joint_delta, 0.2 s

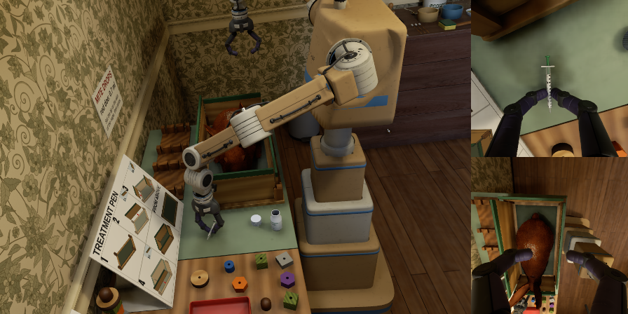R joints 143 34 -125 121 -66 35 -12, 330 -262 385, 0 0 -100, -100 -6 0, 49, tips 0 -33 131, 0 33 132. L joints 74 15 -124 39 -52 17 109, 472 315 25, 0 0 -100, -97 26 0, 3, tips 0 9 146, 0 -10 146. Torso joints 621. Base. Camera 245 1166 984, 10 -79 -61, -99 -3 -12

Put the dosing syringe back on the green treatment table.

R500500500500500500500501t500500500i500500500 L494494496486504506498497t500494498i500508497 B500500500
